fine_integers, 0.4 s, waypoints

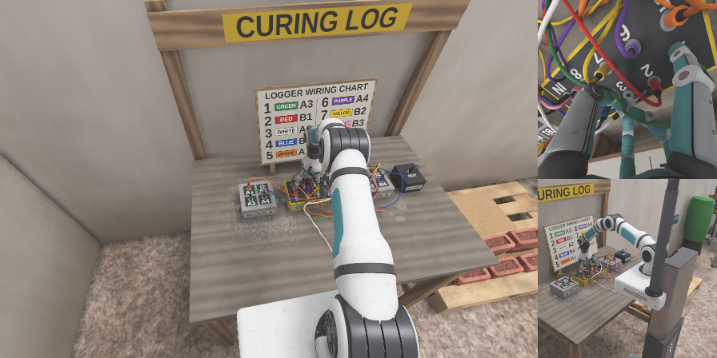R 727 -165 92, 0 -13 -99, 100 1 0, 7, tips 0 -12 133, 89 -29 145, 5 7 129, -8 12 134, -89 -29 145. Base. Camera 20 172 976, 63 -12 -76, -18 -98 0
72654,-16451,9220,21497,21625,-1365,743,0,-1201,13329,8942,-2889,14498,528,658,12935,-795,1238,13413,-8867,-2916,14469,0,0,0

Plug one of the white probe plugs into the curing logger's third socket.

72587,-19151,11284,21510,21588,-1353,0,0,-512,12789,8842,-2889,14498,430,560,12942,-396,638,12915,-8877,-2901,14467,7,-17,0
